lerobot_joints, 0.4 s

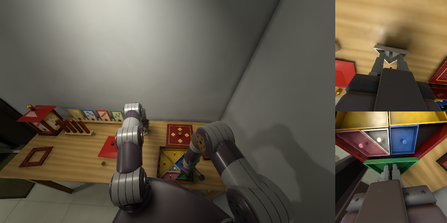R joints -42 33 40 102 3 5 -34, 291 19 95, 0 1 -100, 96 -29 0, 11. L joints 31 73 10 60 0 37 -13, 496 450 49, 0 0 -100, 30 -96 0, 38. Torso joints 776. Base. Camera 18 34 894, 65 27 -71, 38 -92 0
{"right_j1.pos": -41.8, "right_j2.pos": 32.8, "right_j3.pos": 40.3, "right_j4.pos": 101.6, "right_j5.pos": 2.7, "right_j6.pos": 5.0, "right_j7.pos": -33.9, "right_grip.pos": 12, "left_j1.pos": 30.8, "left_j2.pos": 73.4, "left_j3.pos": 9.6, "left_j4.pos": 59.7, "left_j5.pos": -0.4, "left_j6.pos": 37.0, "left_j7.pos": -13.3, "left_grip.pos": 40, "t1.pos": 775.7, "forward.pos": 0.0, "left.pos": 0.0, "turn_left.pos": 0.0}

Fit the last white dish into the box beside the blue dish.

{"right_j1.pos": -41.9, "right_j2.pos": 37.8, "right_j3.pos": 41.5, "right_j4.pos": 98.3, "right_j5.pos": 1.2, "right_j6.pos": 1.7, "right_j7.pos": -32.3, "right_grip.pos": 0, "left_j1.pos": 30.9, "left_j2.pos": 74.8, "left_j3.pos": 9.7, "left_j4.pos": 58.7, "left_j5.pos": -0.3, "left_j6.pos": 36.3, "left_j7.pos": -13.4, "left_grip.pos": 30, "t1.pos": 775.8, "forward.pos": 0.0, "left.pos": -0.1, "turn_left.pos": 0.0}
